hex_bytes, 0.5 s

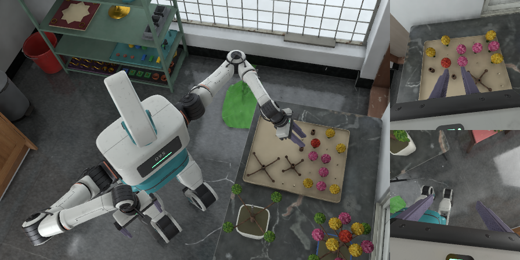R -372 1342 425, 0 100 0, -77 0 -64, 128. L 266 1550 830, 55 82 -14, -24 0 -97, 36. Base. Camera 1671, -12 85 51, 99 14 0

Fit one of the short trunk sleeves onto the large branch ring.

80080080080080080000072F77F99F800800800B85800800800
